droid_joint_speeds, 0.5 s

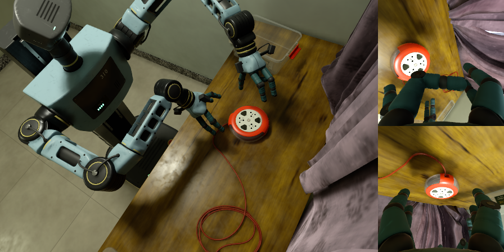R joints 87 4 -81 94 -123 78 147, 488 146 129, 50 33 -80, -55 83 0, 112, tips 19 -66 131, 19 66 131, -19 66 131, -19 -66 131. L joints -35 129 34 96 -53 40 -6, 600 249 203, 55 -35 -76, 67 -36 65, 11, tips 19 49 131, 19 21 85, -19 -92 115, -19 49 131. Torso joints 540. Camera 733 -200 906, -35 30 -89, 84 53 -15

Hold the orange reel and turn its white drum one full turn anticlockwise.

done
